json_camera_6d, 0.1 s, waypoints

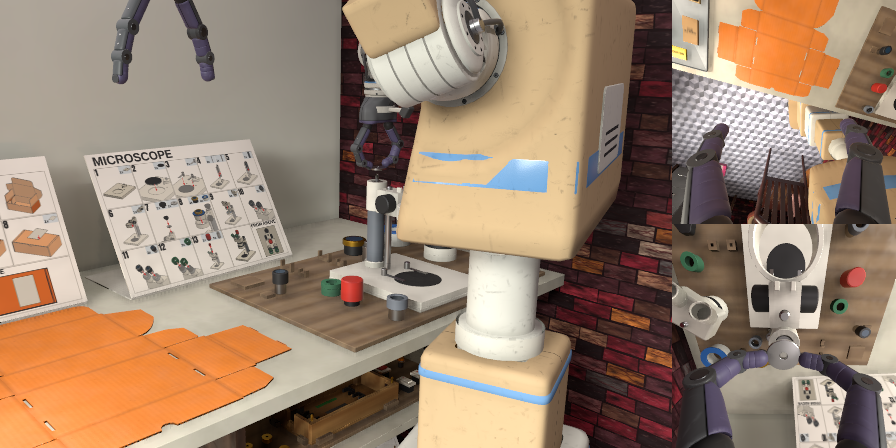R 84 -113 1364, -1 97 25, -75 16 -64, 31, tips 0 -25 130, 0 23 130. L -202 -184 791, -1 97 24, 48 -20 85, 126, tips 0 75 146, 0 -74 147. Base. Camera 452, 1 -97 -24
{"right": {"position": [0.084, -0.113, 1.364], "rotation": [0.659, 0.192, -0.727, -0.752, 0.157, -0.640], "gripper": 0.031, "thumb": [0.000, -0.025, 0.130], "index": [0.000, 0.023, 0.130]}, "left": {"position": [-0.202, -0.184, 0.791], "rotation": [-0.876, -0.122, 0.466, 0.482, -0.204, 0.852], "gripper": 0.126, "thumb": [0.000, 0.075, 0.146], "index": [0.000, -0.074, 0.147]}, "base": [0.000, 0.000, 0.000]}

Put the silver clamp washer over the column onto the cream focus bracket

{"right": {"position": [0.085, -0.105, 1.365], "rotation": [0.667, 0.183, -0.723, -0.745, 0.157, -0.648], "gripper": 0.017, "thumb": [0.000, -0.021, 0.128], "index": [0.000, 0.019, 0.129]}, "left": {"position": [-0.202, -0.183, 0.791], "rotation": [-0.876, -0.123, 0.466, 0.482, -0.205, 0.852], "gripper": 0.126, "thumb": [0.000, 0.075, 0.146], "index": [0.000, -0.074, 0.147]}, "base": [0.000, 0.000, 0.000]}
